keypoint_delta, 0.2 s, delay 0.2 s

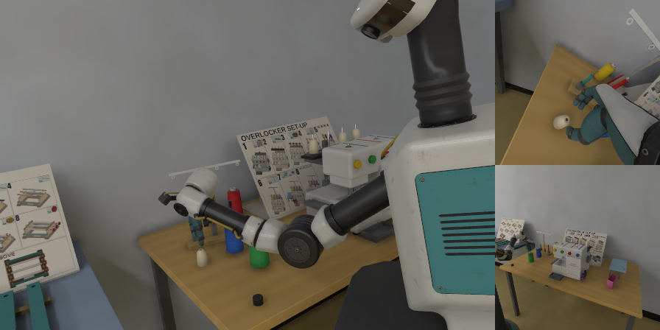R -195 467 1022, 0 100 1, -31 -1 95, 45, tips 15 17 124, 24 77 126, 7 77 125, -10 40 66, -21 40 59. Base. Camera 1277, -3 25 97, 99 10 0

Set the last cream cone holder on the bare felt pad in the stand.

R499527500502499494502500503t500500500i500500500m500500500r500500500l500500500 B500500500
